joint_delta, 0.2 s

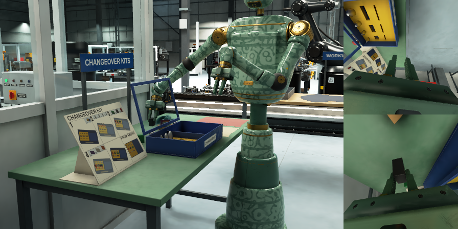R joints -10 57 -11 73 98 -41 -35, 358 -537 92, 49 16 -86, -31 95 0, 26. L joints 34 -4 -48 101 54 -138 100, 445 -16 307, 46 -1 -89, 3 100 1, 23. Torso joints 539. Base. Camera 1948 899 504, -77 -62 -17, -63 78 -1

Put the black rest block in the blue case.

R393548550561502566560490 B500500500
